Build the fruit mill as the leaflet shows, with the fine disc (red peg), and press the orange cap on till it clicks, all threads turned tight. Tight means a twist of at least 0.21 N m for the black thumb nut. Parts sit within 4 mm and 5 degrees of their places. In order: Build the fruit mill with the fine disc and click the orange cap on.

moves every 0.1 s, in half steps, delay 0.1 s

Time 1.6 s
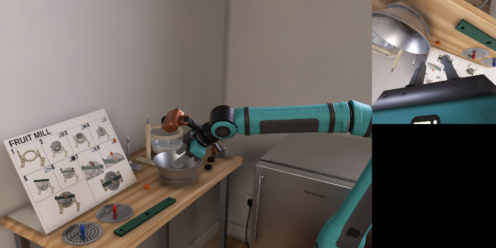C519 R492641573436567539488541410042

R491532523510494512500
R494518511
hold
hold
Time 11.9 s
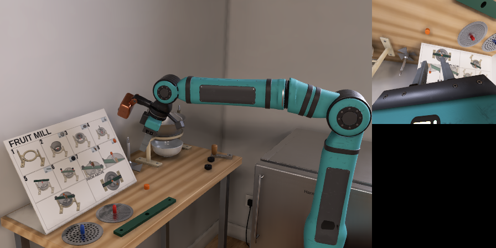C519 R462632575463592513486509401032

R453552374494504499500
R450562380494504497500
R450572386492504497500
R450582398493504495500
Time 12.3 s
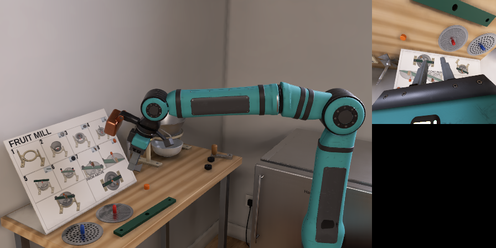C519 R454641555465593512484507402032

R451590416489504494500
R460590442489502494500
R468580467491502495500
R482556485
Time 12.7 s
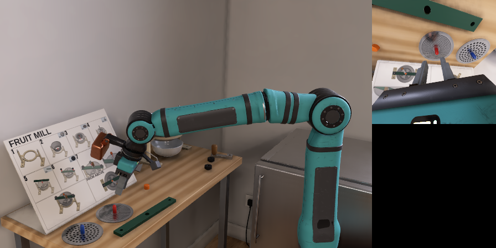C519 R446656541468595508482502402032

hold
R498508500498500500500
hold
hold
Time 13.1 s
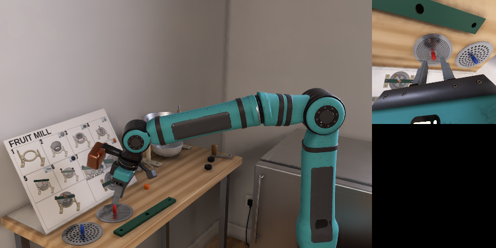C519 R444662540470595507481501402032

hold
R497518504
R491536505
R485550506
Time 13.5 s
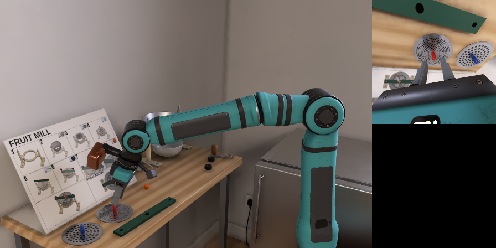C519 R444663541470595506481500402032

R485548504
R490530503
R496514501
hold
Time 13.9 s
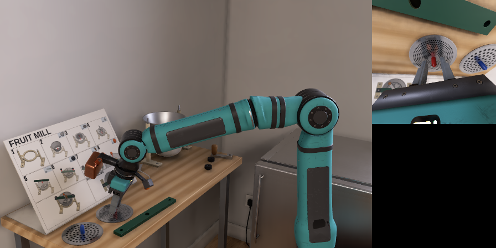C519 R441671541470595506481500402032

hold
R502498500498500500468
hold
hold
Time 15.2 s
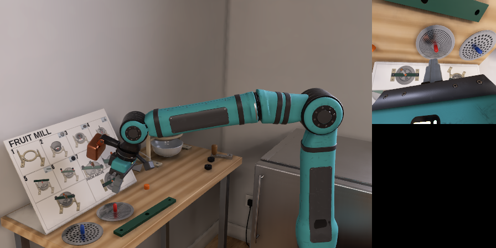C519 R443654546470595507475499403000

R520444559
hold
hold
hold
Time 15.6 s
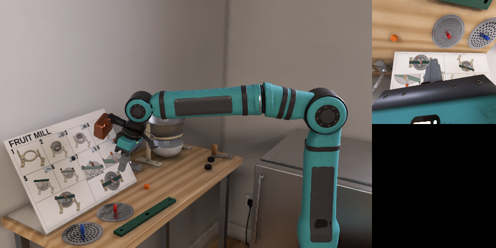C519 R446643558470595509472500404000

R503514478500504502510
R503532454501508504530
R503552424501516506500
R502562411503524507509
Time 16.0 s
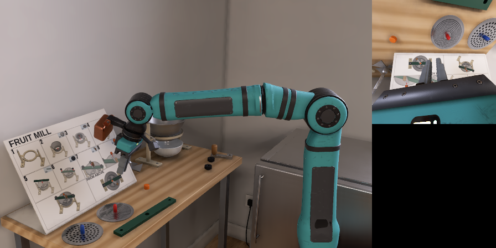C519 R446645555469595509470500404023

R501564419503532507500
R498562441503534507500
R492552469501530506500
R492542489501520504500
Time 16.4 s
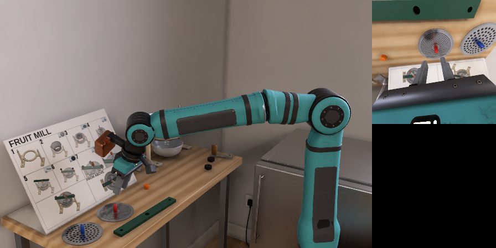C519 R446656542468593516456500410032

R494526499
R498512502500504500500
hold
hold
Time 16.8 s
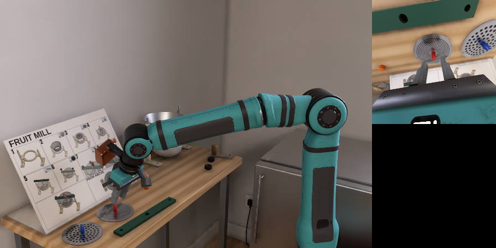C519 R445662541468593520448500415032

hold
R495516505
R490534511
R486548512
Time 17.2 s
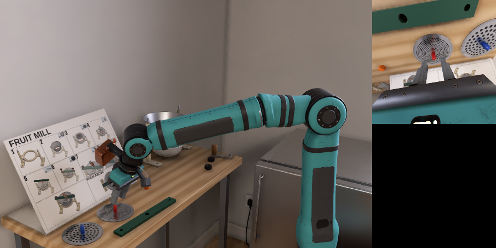C519 R445662541468593520448500415032

R484546512
R491532507
hold
hold
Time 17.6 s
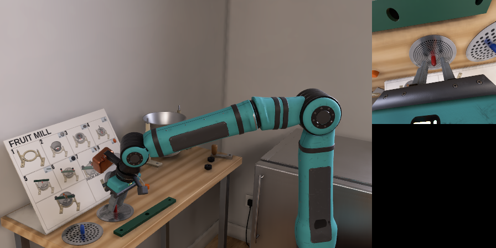C519 R442670543468593519448500415032

hold
R502496502500500500468
hold
hold
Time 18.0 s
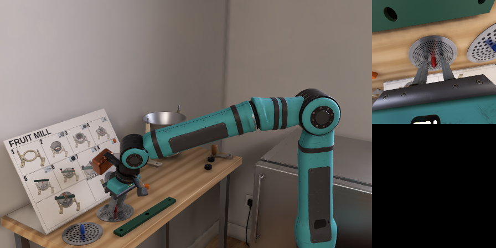C519 R442671543468593519448500415022

R502498500
R502494500
R502472500
R504442503
R507410519
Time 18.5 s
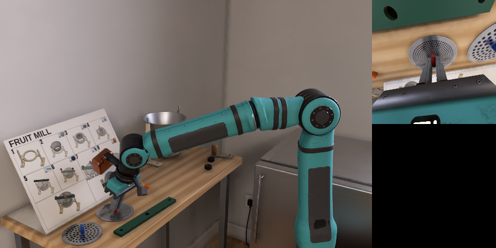C519 R442670543468593519448500415011

R515390538
R521386564
R528392585
R532404600
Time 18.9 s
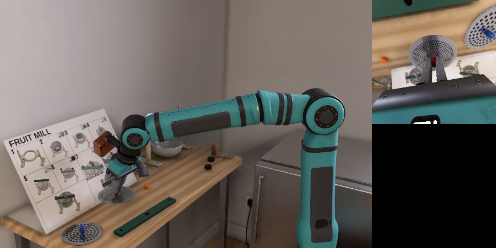C519 R443654548468593519448500415011

R537412608
R537420612
R538426617502502500500
R540430619
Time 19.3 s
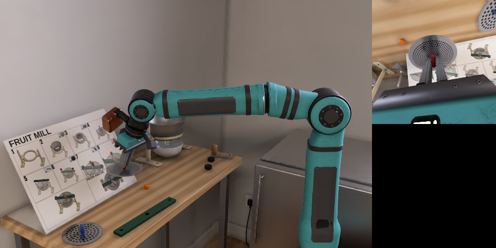C519 R448640565468593519448500415011

R539434621
R539434621
R539436621
R539438621
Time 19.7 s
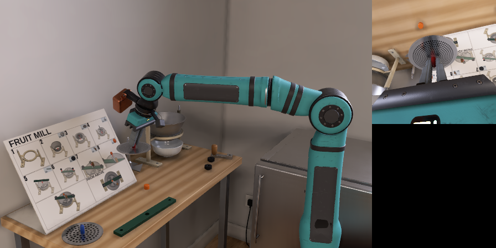C519 R454629585468593519447500415011

R539440623
R539444625500502500500
R541448627
R540458629
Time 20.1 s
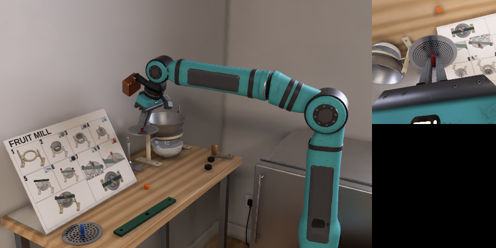C519 R460619605468593519447500415011

R540468631
R540480633
R540488633
R540500633
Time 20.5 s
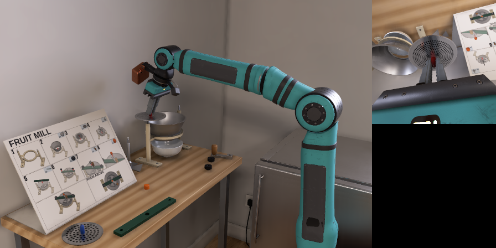C519 R466613627468593519447499415011

R540508633502502500500
R538524629
R537542624
R531566605
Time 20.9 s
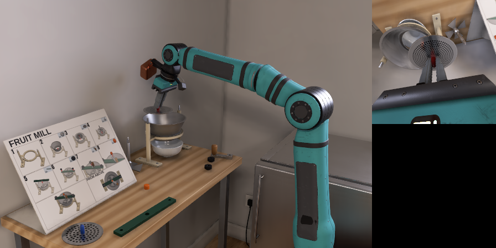C519 R472615649468593520446499416011

R526586585502502500500
R517592551
R510586526
R505574507
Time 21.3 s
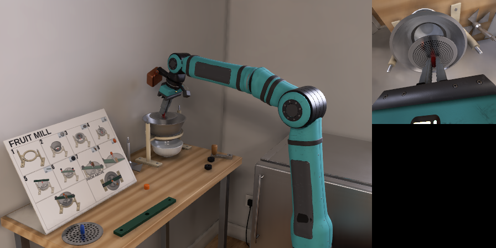C519 R477628665468593520446500416011

R504560501
R503538496
hold
hold
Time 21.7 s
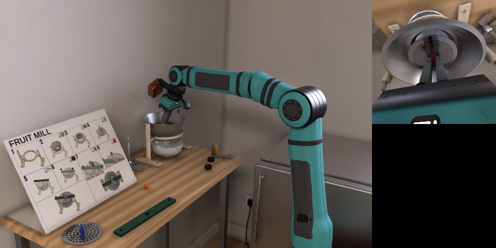C519 R477639667469593521445500416011

hold
R502496498
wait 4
R501498496
R501502494
R501506494
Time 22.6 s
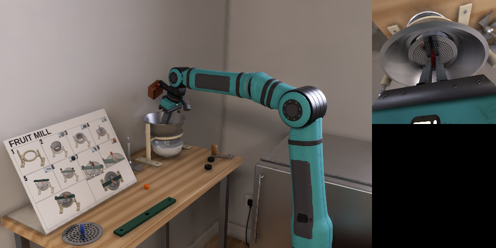C519 R477640667469593521445500416011

R503510494
R503510496
R503512496
R500510498
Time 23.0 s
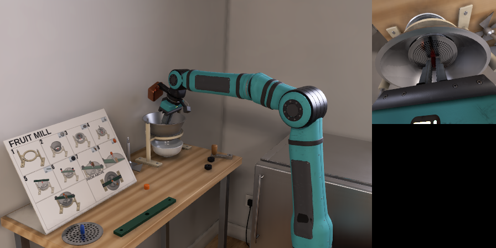C519 R477642666469593521445500416011

R500510498
R500510498
R502512498
R502512498
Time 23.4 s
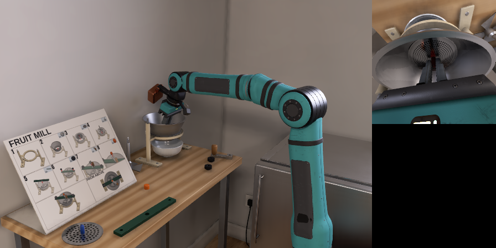C519 R477645666469593521445500416011

R502512498
R503510496
R503510496
R503510496
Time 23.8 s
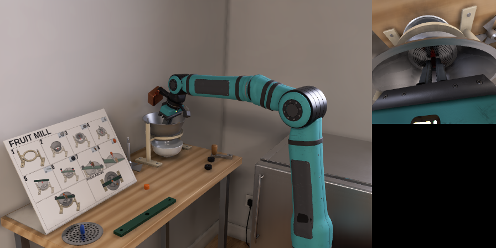C519 R477647666469593520445500416011

R502510498
hold
hold
R502496498
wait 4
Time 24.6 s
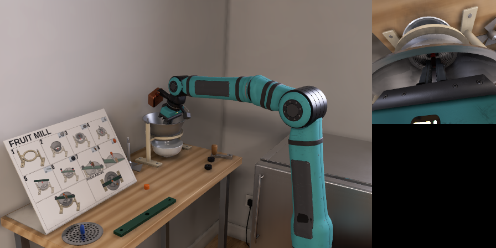C519 R477649666468593521445500416011

hold
R500496498500500500517
hold
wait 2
R503486496
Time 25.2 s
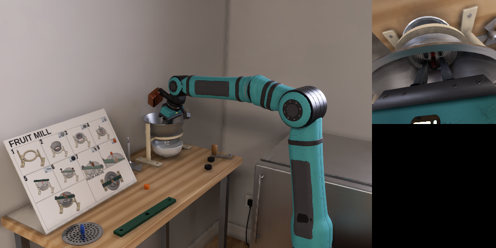C519 R477648666468593520445500416028

R503464496
R503444496502500502500
R500436498503500505500
R497432492507498511500
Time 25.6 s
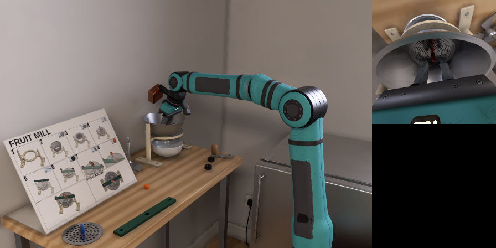C519 R477643666468592521445500416028

R491424479512496518500
R484414455516494527503
R478408430520494531500
R469414409520494531500
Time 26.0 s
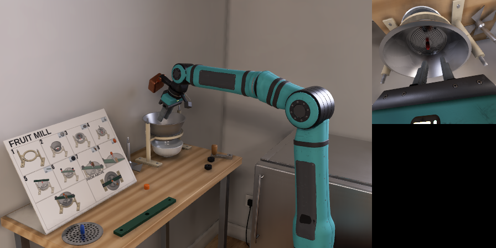C519 R475631662458587526447500415031

R459428391518496529500
R452448384515496524503
R444470379513496522500
R438494382511494522500
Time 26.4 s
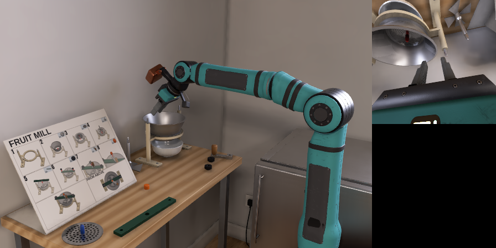C519 R468620645445577533449500414034

R429520391513494524500
R426546409514492526500
R425568431514492526500
R437576457511492524500
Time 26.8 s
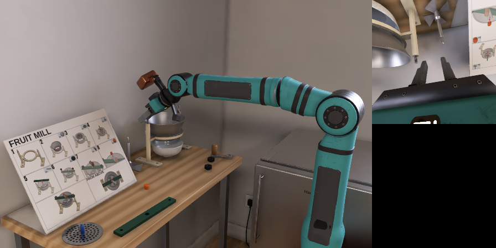C519 R457624628434566536452501412034

R454570479508494517500
R475552494
R488528498
hold
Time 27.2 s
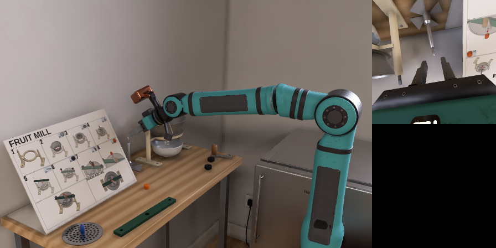C519 R449635624427558537455500411034

hold
hold
R495516503
R489532507
R482548510
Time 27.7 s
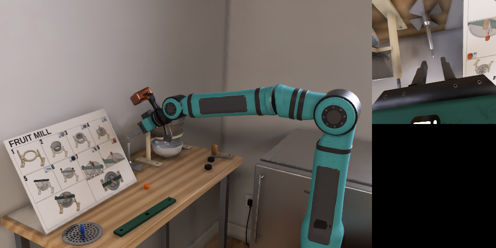C519 R449636624427558537455500411034

R480552511
R478550513
R476548513
R474544512
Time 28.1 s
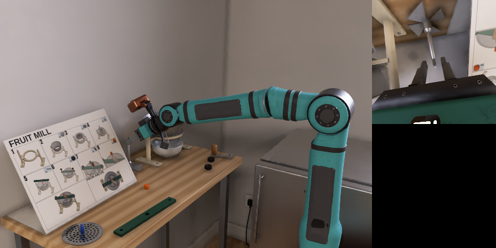C519 R445644626427558537455500411034

R476536511
R485522508
hold
hold
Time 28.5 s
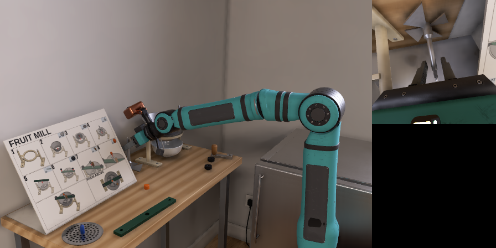C519 R441651628427558537455500411034

hold
R500498498500500500466
R500498498
hold
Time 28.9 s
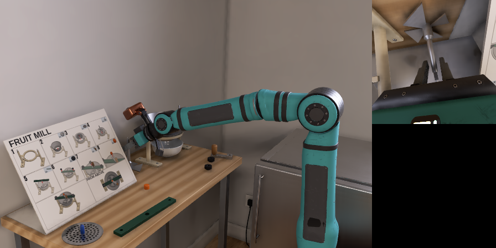C519 R441652628427558537455500411017

hold
R502492498
R502472498
R502442498500502500500
R504408501500510500500
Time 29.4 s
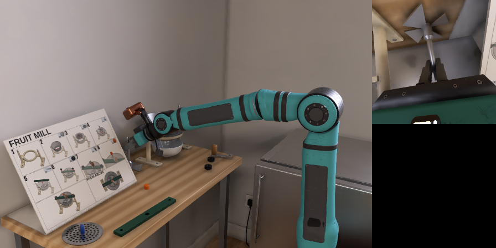C519 R440651628427558537455500411012

R504380503500516500500
R503366505500522500500
R503360507502524500500
R501360510502524502500
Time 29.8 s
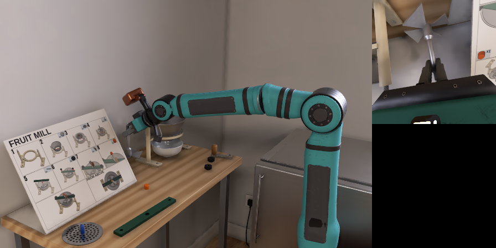C519 R441635629430558541449500414012

R502358514502524502500
R503360523500524502500
R512364532500524500500
R525378550502528500500
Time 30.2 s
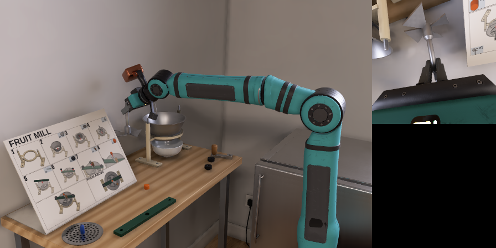C519 R441612631436558551438500422012

R545394569502534500500
R569422587502540500500
R587450597500544500500
R599482599502546500500
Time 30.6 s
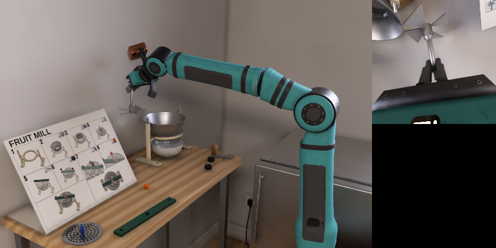C519 R446594641446558561425500434012

R606508596502546500500
R607538588502546500500
R602560577500544500500
R592582566500538500500
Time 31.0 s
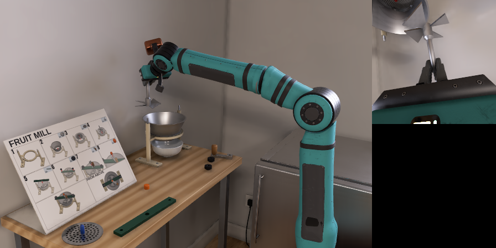C519 R462593658463558573411500455012

R576596551500532498500
R552598532500524498500
R530592514
R514578504
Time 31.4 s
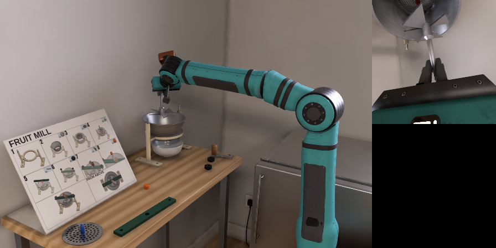C519 R475608668479558579403500474012

R506562499500502500500
R505538497
R501518496
hold
